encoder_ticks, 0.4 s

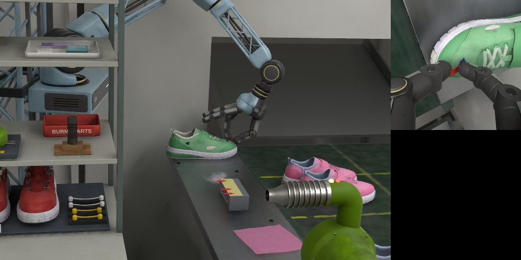R joints -37 57 -34 92 -146 -70 -13, 637 180 79, -45 -1 -89, -89 -2 45, 8, tips 0 -18 176, 30 124 158, 0 14 178, -30 124 157. Torso joints 517. Base. Camera 610 -2107 802, -5 95 -30, 100 6 4
1623,2700,1666,3097,387,1255,1906,8,0,-18,176,30,124,158,0,14,178,-30,124,157,517,0,0,2048

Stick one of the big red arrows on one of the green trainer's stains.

1606,2674,1661,3144,404,1329,1891,15,0,-20,176,30,124,157,0,19,179,-30,125,156,517,0,0,2048
